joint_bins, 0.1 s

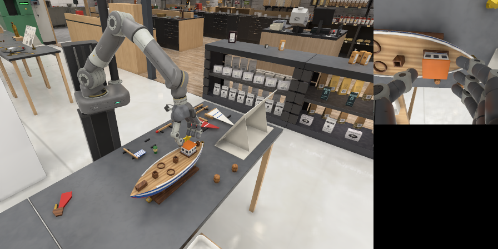R joints -37 37 -20 88 2 55 -111, 666 258 189, 17 8 -98, -30 95 3, 67, tips 0 -46 176, 30 45 178, 0 44 178, -30 45 178. Torso joints 814. Base. Camera 1352 -192 776, -71 46 -53, 54 84 1

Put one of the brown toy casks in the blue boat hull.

128 128 128 128 128 128 128 114 128 128 128 128 128 128 128 128 128 128 128 128 128 128 128 128
